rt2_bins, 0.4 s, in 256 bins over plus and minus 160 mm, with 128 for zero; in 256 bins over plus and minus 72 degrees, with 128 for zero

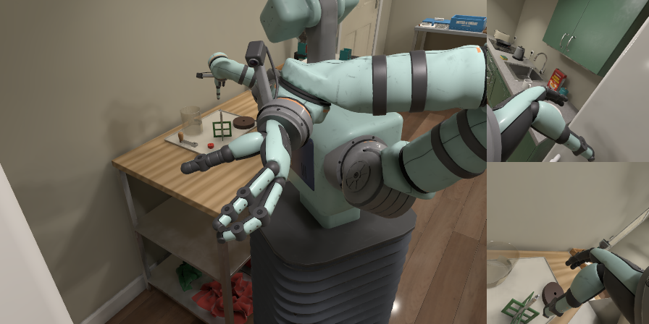R 28 -733 228, -1 -27 -96, -47 -85 24, 75, tips 13 -5 104, 20 81 106, 6 84 105. L 390 364 563, 96 4 -27, 5 -100 5, 81, tips 13 10 103, 18 -89 104, 3 -89 105. Base. Camera 456 650 779, -30 -80 -53, -93 37 -4

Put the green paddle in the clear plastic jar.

0 128 110 81 153 128 128 130 128 139 128 128 119 128 128 117 128 128 127 128 128 128 128 0 128 128 128 128 128 128 128 128 128 128 128 128
